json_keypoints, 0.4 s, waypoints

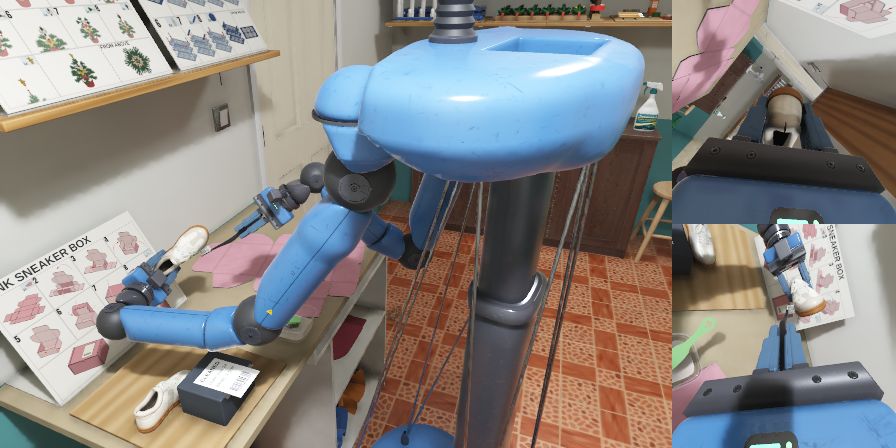R 496 93 274, 60 60 -54, 65 4 76, 9. L 646 221 199, 43 -90 1, 50 25 83, 45. Base. Camera -282 793 807, 51 -73 -46, -83 -56 -3
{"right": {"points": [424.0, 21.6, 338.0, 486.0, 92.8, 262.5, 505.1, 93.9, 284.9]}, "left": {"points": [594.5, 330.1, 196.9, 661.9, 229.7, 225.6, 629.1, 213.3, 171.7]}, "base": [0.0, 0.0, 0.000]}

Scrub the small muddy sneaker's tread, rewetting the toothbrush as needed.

{"right": {"points": [424.9, 33.6, 313.2, 490.9, 105.1, 242.3, 503.7, 105.8, 257.6]}, "left": {"points": [595.2, 330.9, 196.0, 660.0, 229.1, 220.3, 632.2, 215.5, 174.5]}, "base": [0.2, 0.3, 0.000]}
